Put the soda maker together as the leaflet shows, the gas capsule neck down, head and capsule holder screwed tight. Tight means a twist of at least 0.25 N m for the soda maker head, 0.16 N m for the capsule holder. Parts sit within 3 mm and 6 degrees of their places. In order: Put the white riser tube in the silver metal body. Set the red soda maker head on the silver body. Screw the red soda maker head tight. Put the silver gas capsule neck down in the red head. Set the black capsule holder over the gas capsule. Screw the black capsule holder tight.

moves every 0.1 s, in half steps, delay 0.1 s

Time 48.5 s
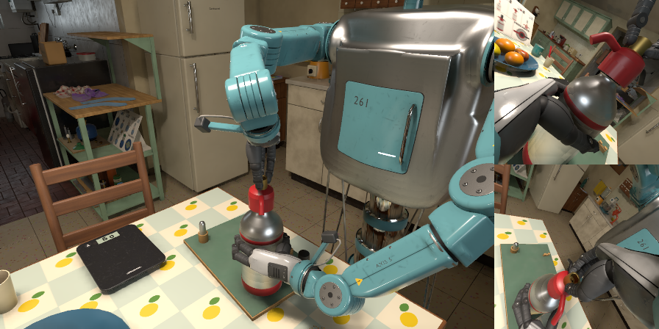C525 R506577395500600500532500595016t516530624i524562625m507561624e506519438 L505616396487517598599500513088t515506624i521402625m504403626e588562349

Rt503531487m499486494
Rt503530488
Rt503528489i497485494m499487494
R500498500500514500500t502526490i497485495
R500500500500538500500t502525490i497486495m499489494
R500500500500570500500t503524491i498487495m500489495
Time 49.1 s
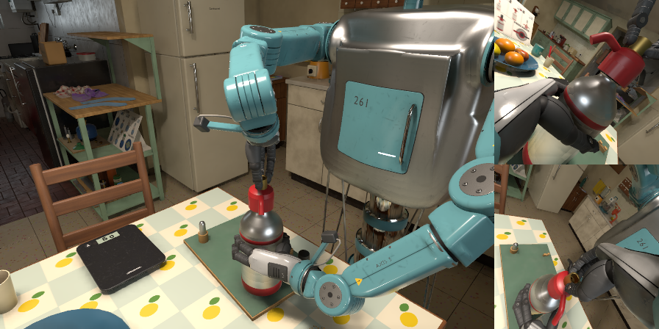C525 R506577395500600500535500594016t515531624i524562625m506561625e506519438 L505616396487518598599500513088t515506624i521402625m504403626e588562349

R500500500499598502500t504523492i498487496
R499500502498614499500t504522492m500490496e437506566
R499500502498620499500i498488496
R499500502500622500500t504522492
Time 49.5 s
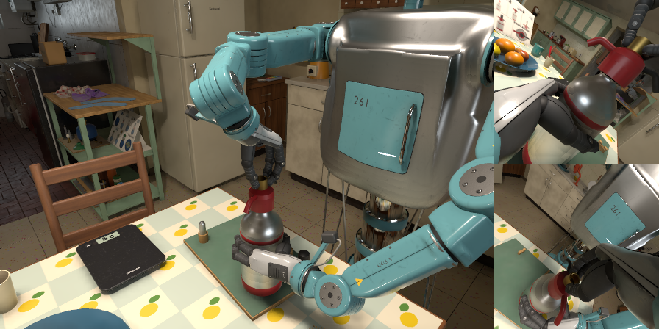C525 R506577395499600500590501544016t514530624i524562625m506561625e494522451 L505616396487518598599500513088t515506624i521402625m504403626e588562350

R500500500498620499500t504521493e436496609
R500500500498620499500t504520493i498489496m499490496
R499500502498620499500e460474611
R501498503498610499500
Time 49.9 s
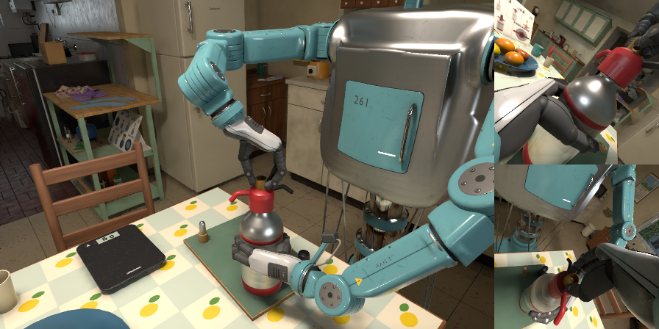C525 R506577395499600501595502469016t515530624i524562625m506561625e485521468 L505616396487518598599500513088t515506624i521402625m504403626e588562350

R502498501497594498500e487452564
R503500499498584499500t503522492i497487495
R503500499498576499500
R502498501498566499500
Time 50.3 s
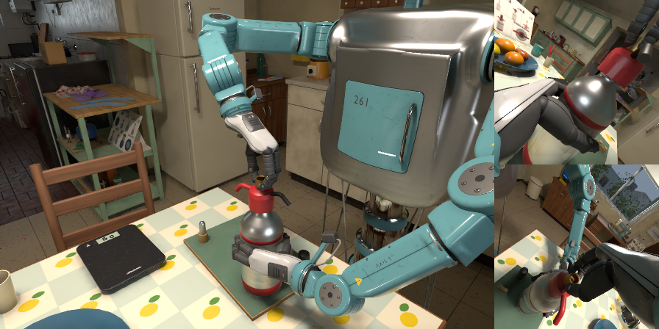C525 R505577395499600501551501414016t515530624i524562625m505561625e481511482 L505616396487518598599500513088t515506624i521402625m504403626e588562350

R502498501500560500500t504524491m500490495e512446496
R504500501500560500500e503486499
R504500501500570500500e491540503 Le501502498
R500500500498584499500e488568496
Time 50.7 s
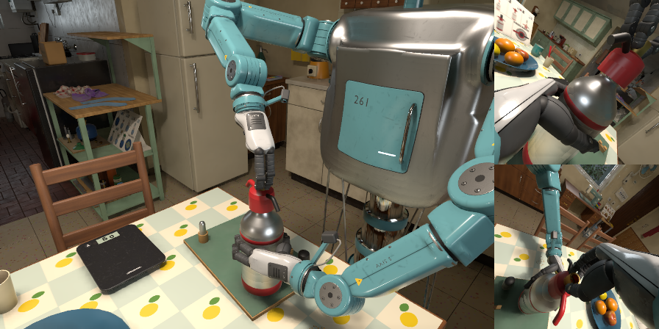C525 R506577395499600501508501400016t515530624i523562625m505561624e483502482 L506616396487517598599500513088t515506624i521402625m504403626e588562350

R498500499498596499500t505525490i498486495m500489495 Lt500466501i499525502m500515500
R501500498500608500500
R502500497500618500500
R501500498500622500500e536504396
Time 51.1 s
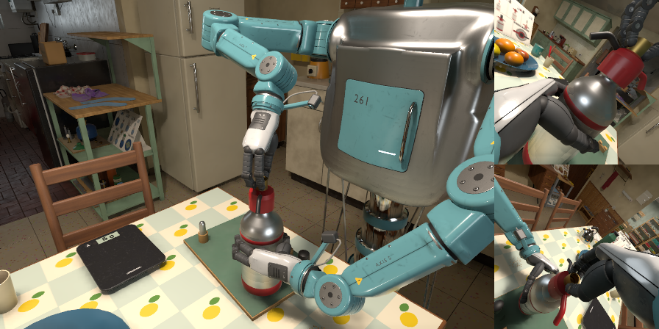C525 R506577395500600500444500417016t515531624i524562625m506561624e483511476 L506616396487518598599500513088t515506624i521402625m504403626e588562350

R500500500500622500500e547496394
R500500500502622501500
R502500501503622499500e554504411
R503500502503620499500e560480420
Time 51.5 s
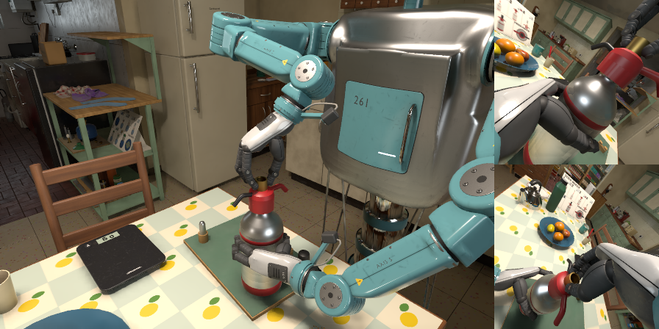C525 R505577394500600499400500490016t515530624i524562625m506561624e491513456 L505616396487518598599500513088t515506624i521402625m504403627e588562349

R501498498502620501500
R501498498500622500500
R503502502502612497500t503518494i498490496m500492497e537518460
R505502503504578498500t501505499i499497499m500498499e547456464
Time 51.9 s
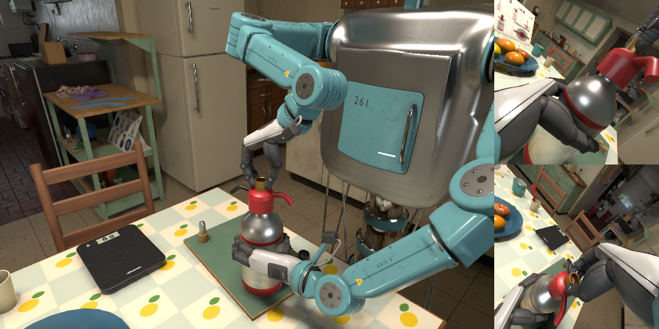C525 R506577394499600499429500570016t515530624i524562625m506561624e501514443 L505616396487517598599500513088t515506624i521402625m504403627e588562349

R502500501501544498500t500499500i500501500m500501500e545432470
R500498500500530500500t500499500i500501500m500501500e536448479
R500500500499526497500t501498500i500502500m500501500e535466481
R500500500499522497500t501498500i500502500m500502500e529474486
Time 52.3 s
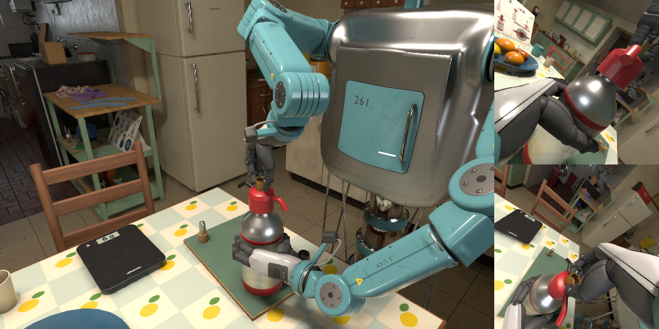C525 R506578395499600500464500593020t514528624i524563625m506563625e510505437 L506616396487517598599500513088t515506624i521402625m504403627e588562350

R501498498500512500500t501494500i500507500m500507500
R500498500500504500500t501493500i500508500m500510500
R502500501t500495500i500506500
Rm501503500
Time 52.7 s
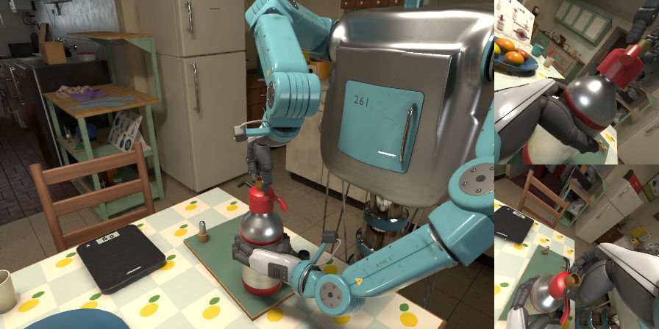C525 R506577395499600500473500596031t515523624i524569625m506569625e514502435 L506616396487517598599500513088t515506624i521402625m504403627e588562350

hold
R500500500
hold
R500502500
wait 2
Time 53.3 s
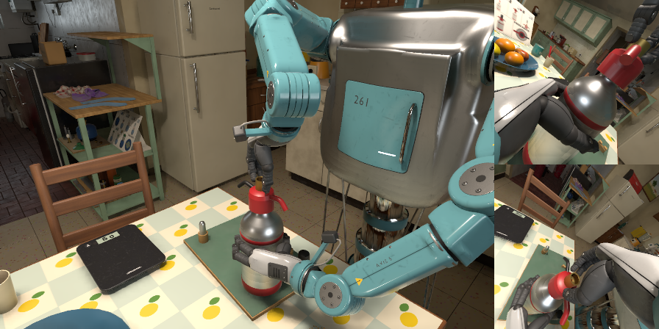C525 R506578395500600500473500596036t515521624i524572625m507572625e514502435 L506616396487518598599500513088t515506624i521402625m504403627e588562350

R502500501500496500500t500499500i500502500m500502500
R502498501500478500500t500493500i500507500m500507500e495494504
R500498500500452500500t500488500i500513500m500512500e483494515
R499500502500422500500t500488500i500512500m500512500e461504529
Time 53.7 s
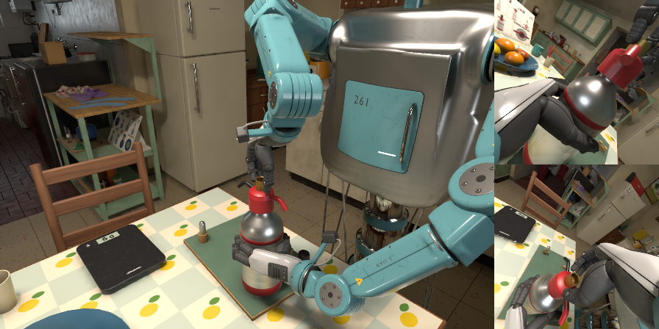C525 R506578395500600500467500594040t515520624i524574625m507574625e513501435 L506616396487518598599500513088t515506624i521402625m504403627e588562350

R499500502500400500500e443516541
R498498499500390500500e436518550
R498498499500388500500
R501500498498386499500
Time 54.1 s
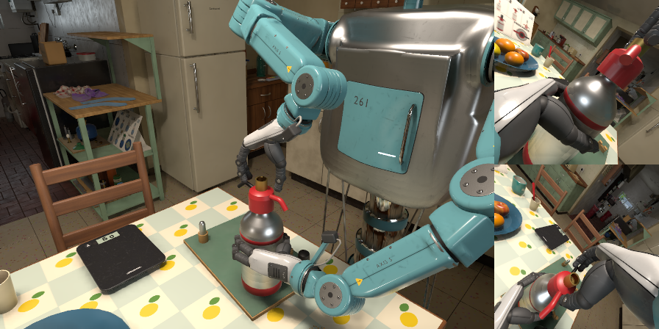C525 R506577395500600500415500553063t515508624i524586625m507586625e503503443 L506616396487518598599500513088t515506624i521402625m504403627e588562349

R500500500498386499500
R499500502500388500500
R499500502500388500500e457482582
R500500500500386500500
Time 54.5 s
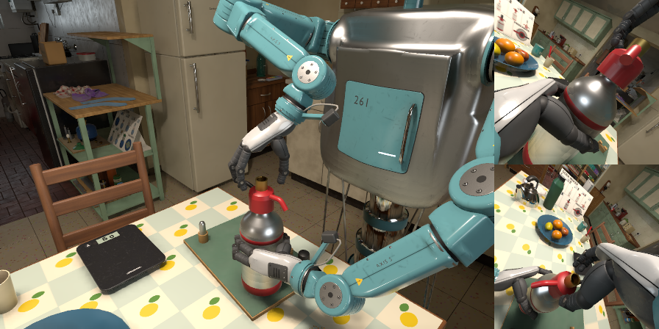C525 R506577395500600500404500473063t515508624i524586625m507586625e493499457 L506616396487518598599500513088t515506624i521402625m504403627e588562349

R500500500498386499500e462496593
R497500501498392499500
R497500501500396500500e484488565
R497502501501414498500
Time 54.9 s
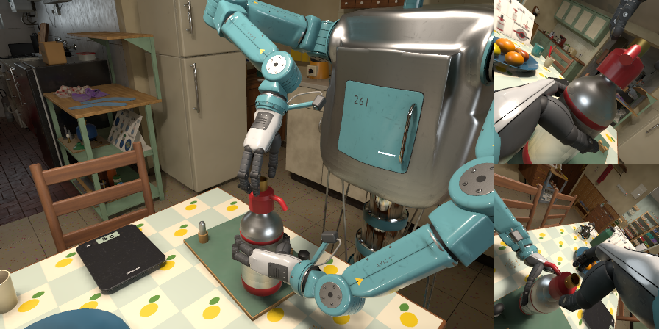C525 R506578395500600501463501407063t515508624i524586625m507586625e485497478 L506616396487518598599500513088t515506624i521402625m504403627e588562349

R497498498499436497500
R497498498498448499500
R497500498498450499500
R497500498500448500500e480552515
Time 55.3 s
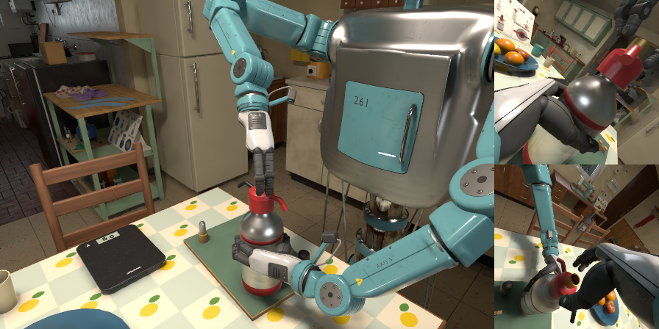C525 R506577395500600501506501400063t515508624i524586625m507586625e486494480 L506616396487518598599500513088t515506624i521402625m504403627e588562349

R498500499500442500500e470598523
R499502502500436500500e475610515 Lt502466501
R499502502500430500500e488602496
R497500501500416500500
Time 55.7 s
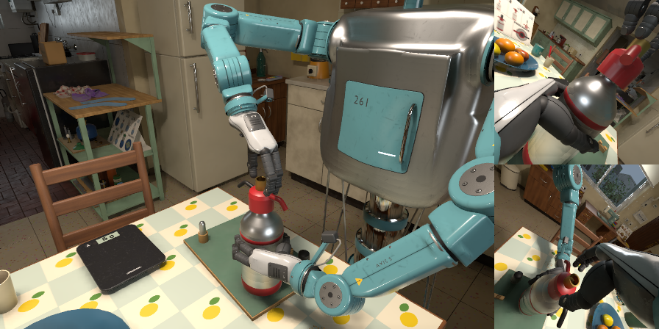C525 R506577395500600501546501411063t515508624i524586625m507586625e481510483 L505616396487518598599500513088t515506624i521402625m504403627e588562349

R500500500500400500500
R501500498499390502500
R501502498499388502500e536514399
R501502498500386500500
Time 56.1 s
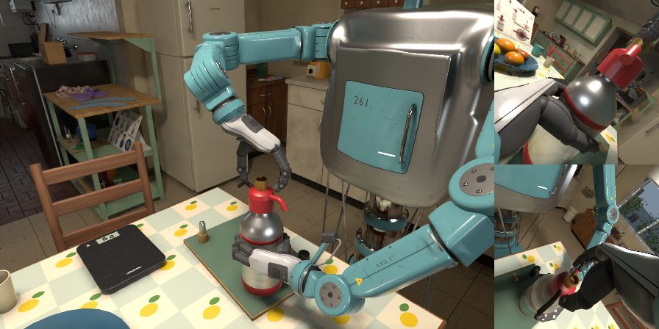C525 R506577395500600500592500460063t515508624i524586625m507586625e483524471 L505616396487518598599500513088t515506624i521402625m504403627e588562349

R501500498501384503500e560490388
R501500498501384503500
R500500500499388504500
R500506500502404504500
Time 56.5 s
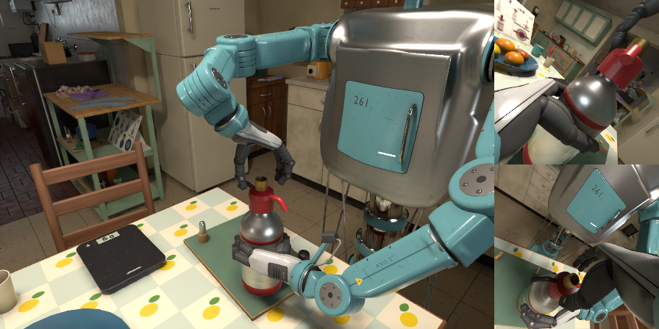C525 R506577395502600499591499541063t515508624i524586625m507586625e495523450 L506616396487518598599500513088t515506624i521402625m504403627e588562349

R498514499501426506500
R498528499501458506500
R497538501499484504500t500504500i500498500m500498500
R497538501501496503500m500499500
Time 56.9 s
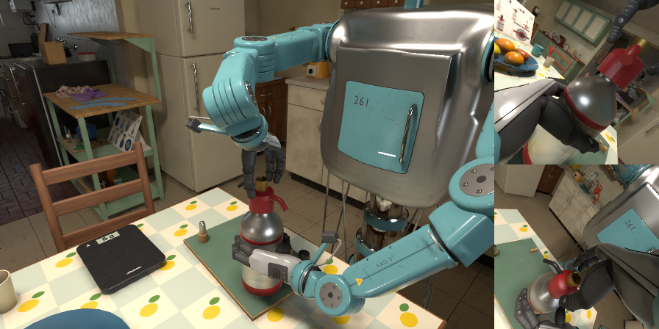C525 R506581395501600500557499582063t515508624i524586625m507586625e504525440 L506616396487517598599500513088t515506624i521402625m504403627e588562349

R498530499t501512500i499495500m500495500
R499516497t500504500i500496500m500497500
R498506499t500504500i500495500m500492500
Rt500498500i500495500m500495500
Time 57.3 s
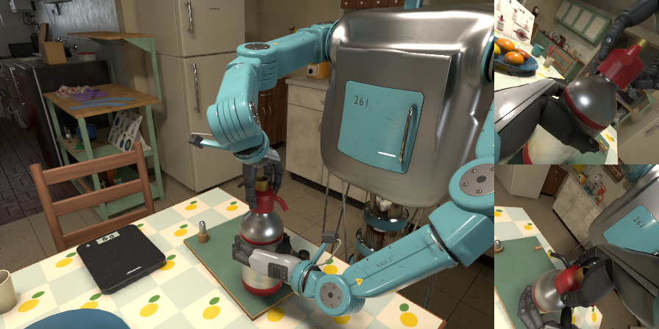C525 R506587395500600500556500583052t515515624i524582625m507583625e505528439 L506616396487518598599500513088t515506624i521402625m504403627e588562349

Ri500495500m500495500
Ri500499500m500501500
Rt501515499i499494500m500494499
Rt502530494i499487498m499487497
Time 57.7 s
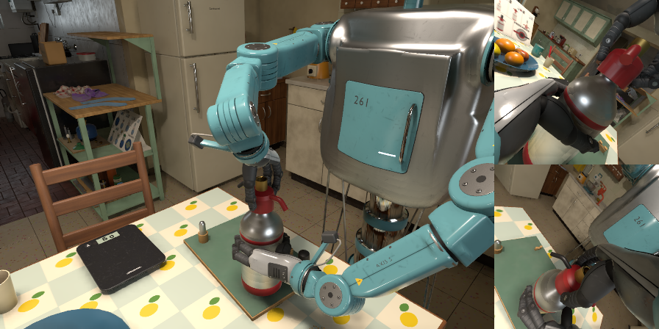C525 R506587395500600500556500583050t515513624i524578625m507579625e505528439 L505616396487517598599500513088t515506624i521402625m504403627e588562349

Rt503540488i498480496m499481494
hold
Rt503536489i498479495m500481494
Rt503533491i498481496m500482495
Rt503529492i499484497m500485496
Rt502524495i499487498m500488497
R500500500500508500500t501517497i499491499m500492498
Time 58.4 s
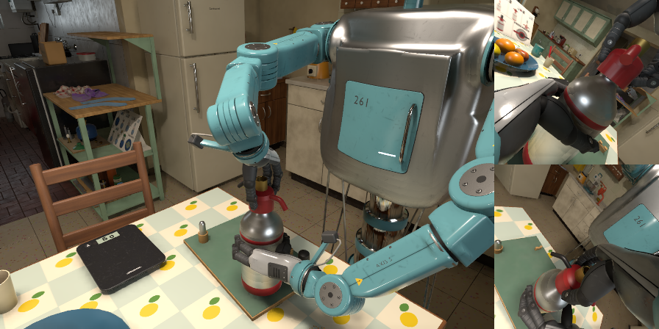C525 R506587395500600500556500583045t515517624i524577625m506577625e505528439 L505616396487517598599500513088t515506624i521402625m504403627e588562349

R500500500500528500500t501514498i499492499m500493499e488496514
R499502502500554500500t501512498i499493499m500494499
R499502502500582500500t502513498i499492499m500493499
R500502500500600500500t502518497i499490499m500491498e440508573
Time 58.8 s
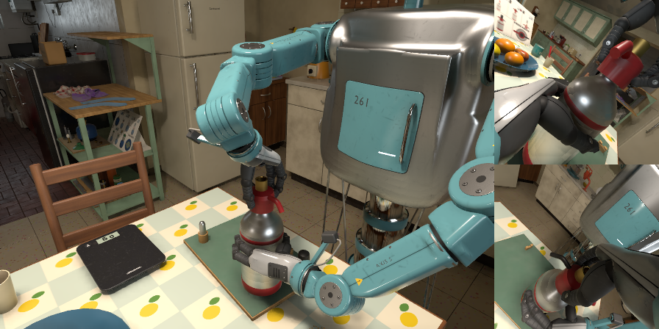C525 R506587395499600500576500565046t514516624i524577625m507577625e503528442 L506616396487517598599500513088t515506624i521402625m504403627e588562350

R500502500498608499500t503524495i499487498m499488497
R499500502498608499500t503525495m499487497
R499500502499608497500m499488497e444500605
R500502500499610497500t503524495
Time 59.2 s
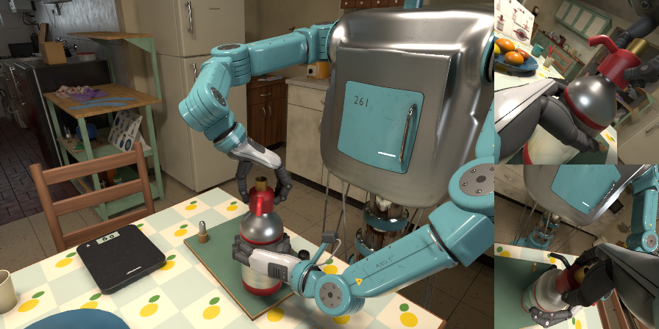C525 R506587395499600500600501493045t514516624i524577625m506576625e490530459 L505616396487517598599500513088t515506624i521402625m504403627e588562349

R500500500498610499500
R501500503498604499500t503523496i498488498m500490498e474472579
R502500501498590499500e484452555
R500500500498578499500
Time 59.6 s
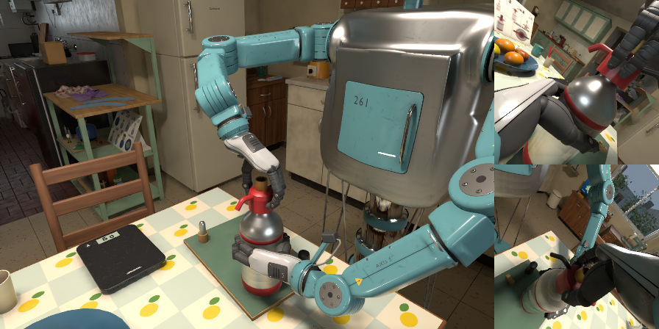C525 R506587395499600501567501426045t514516624i524577625m506576625e482526478 L505616396487518598599500513088t515506624i521402625m504403627e588562349

R502502501500570500500t504522496i499489498
R502502501500566500500t504521496e499460512
R503502502500566500500e498500513
R504502501499568497500t503520496e497548515
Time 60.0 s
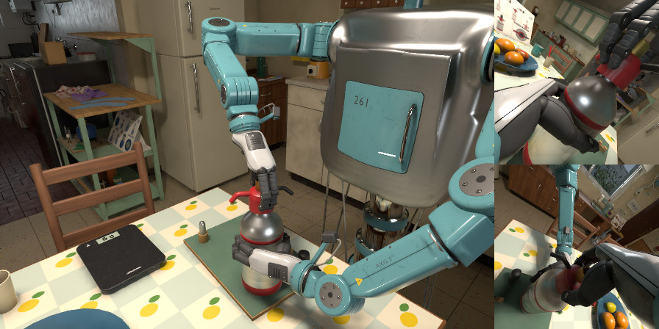C525 R506587395499600501523501403046t515516624i524577625m506576625e481516483 L506616396487517598599500513088t515506624i521402625m504403627e588562350

R503502499500582500500e499572504
R501502498500596500500
R501500498497588501500
R501500498499564502500t505521496
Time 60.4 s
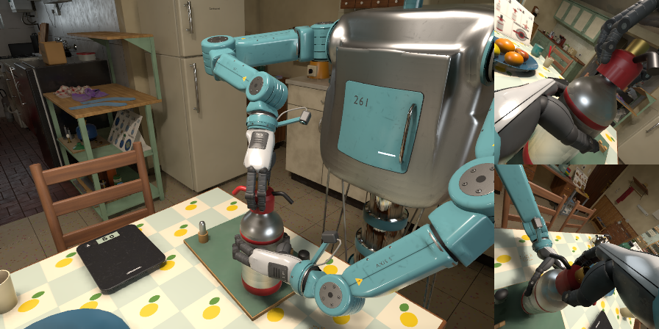C525 R506587395500600500463500407046t513516624i524577625m506577625e481527483 L506616396487517598599500513088t515506624i521402625m504403627e588562349

R500500500500536500500
Rt510521496
hold
Rt512520497i497491499m499490497
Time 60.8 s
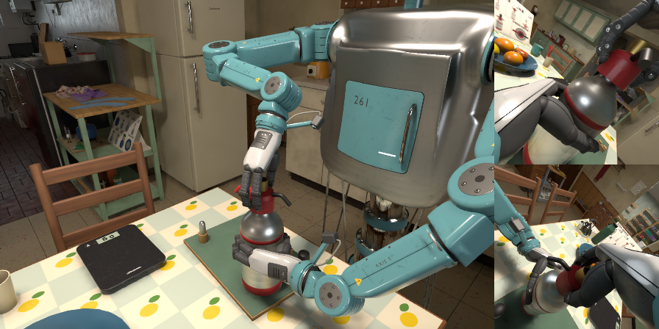C525 R506587395500600500444500417045t509516624i525576625m507577626e482530479 L506616396488517598599500512088t515506624i521402625m504403627e588562350

Rt513519497
R500500500500508500500
R500500500500520500500t513519497
R501500498500526500500
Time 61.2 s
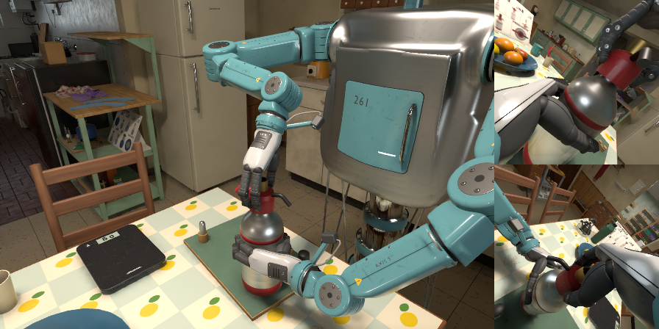C525 R506587395500600500442500419045t511516624i524576626m506577625e482530478 L506616396488517598599500512088t515506624i521402625m504403627e588562350

R501500498500528500500e508498471
R501502498500524500500t514519497
hold
hold
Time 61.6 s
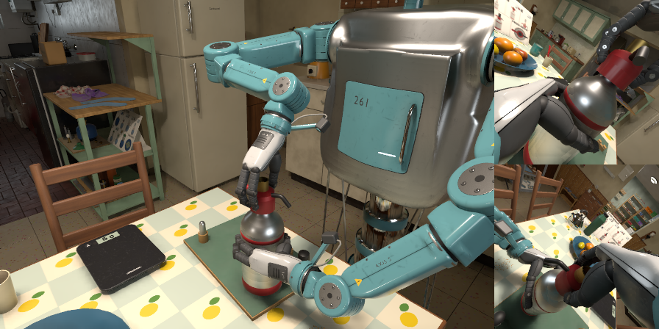C525 R506587395500600500430500428045t510516624i524576626m506576625e483530474 L506616396489517598599500512088t515506624i521402625m504404627e587562350

hold
Rt508510499i499495499m500495499
Rt499500500i500499500m500499500
Rt500499500i500501500m500501500
Rt501499500i500502500m500502500
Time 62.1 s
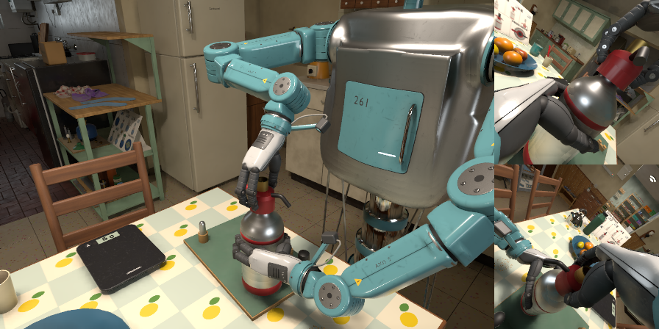C525 R506587395500600500430500429047t508515624i525577626m507577625e483530474 L506616396488517598599500512088t515506624i521402625m504403627e587562350

Rt502499500i500503500m500502500
Rt502498500i500503500m500503500
R500500500t504494500i500506500m500507500
Rt505495501i499505500m500506500
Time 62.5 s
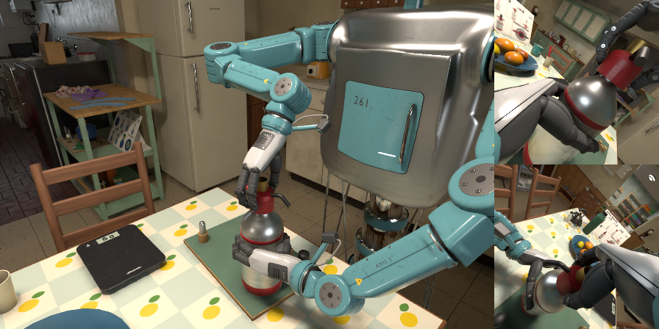C525 R506588395500600500429500430052t509513624i525580626m507580625e483530474 L506616396487517598599500513088t515506624i521402625m504403627e588562349

Rt505497501m500503500
Rt503500500
R500490500
R500474500
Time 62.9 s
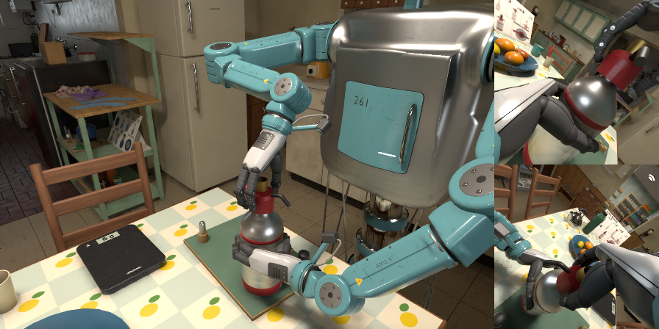C525 R506587395500600500429500430060t514509624i524584626m507585625e483530474 L506616396487517598599500513088t515506624i521402625m504403627e588562349

R500450500
R500428500
R490426510t501506500i500495500m500494500
R475446526502494501500t501512500i500489500m500489500
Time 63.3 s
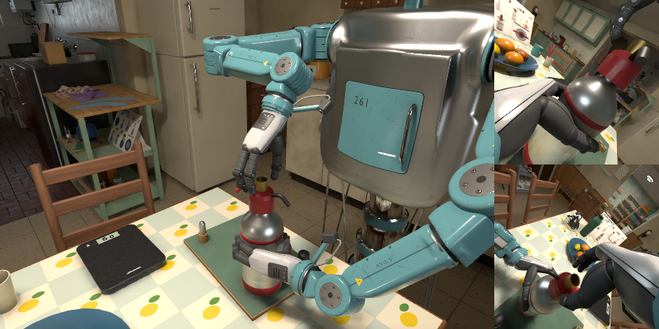C525 R506576395500600499429500430060t515509624i524584626m507584625e483525474 L506616396487517598599500513088t515506624i521402625m504403627e588562349

R453484547502488501500t500513500i500488500m500488500
R430522569501482498500t500503500i500498500m500498500e485504609
R420550581501478498500t501515497i499493498m500493498e492516631
R420564581500478500500t500501500i500497500m500497500e503526629
